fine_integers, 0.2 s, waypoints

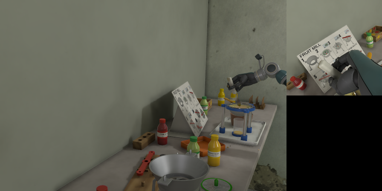R 666 -25 277, -2 84 -55, 100 2 0, 6, tips 15 37 122, 23 58 125, 4 59 125, -9 32 89, -21 40 95. Base. Camera -640 843 540, 94 -27 -20, -28 -96 -1
66612,-2471,27678,-15993,-16370,-8616,608,1490,3729,12207,2336,5799,12475,439,5873,12491,-873,3207,8861,-2102,3970,9529,0,0,0

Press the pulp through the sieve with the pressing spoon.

66611,-2469,27687,-16052,-16355,-8645,0,1890,6124,11110,2070,4371,11895,489,4592,11794,-948,3514,9280,-1978,3961,9565,-4,-5,-7
